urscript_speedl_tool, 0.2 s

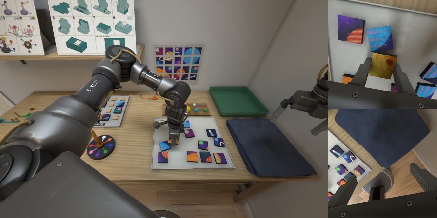R 461 337 279, 0 100 0, 88 0 -48, 110. L 48 551 358, -1 100 0, 7 0 100, 45. Base. Head 29 43. Camera 607, 0 68 73, 100 0 0

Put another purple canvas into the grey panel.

speedl(in_tool([0.000, 0.000, 0.000, 0.00, 0.00, 0.00]), a=5) # right
rq_move(0) # right
speedl(in_tool([0.204, 0.103, -0.050, -0.01, 0.01, 0.49]), a=5) # left
rq_move(157) # left
set_base([0.000, 0.000, 0.00])
set_head([0.00, 0.00])
